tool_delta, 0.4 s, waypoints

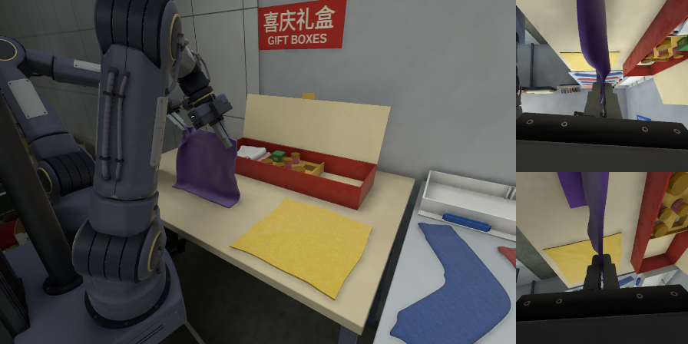R -86 236 680, 46 88 -11, 57 -20 79, 3. L -240 225 788, 70 57 -42, 58 -12 81, 5. Base. Camera 433, -1 44 90, 100 3 0

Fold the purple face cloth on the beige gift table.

R512523527500500500497 L522526514500500500498 B500500500
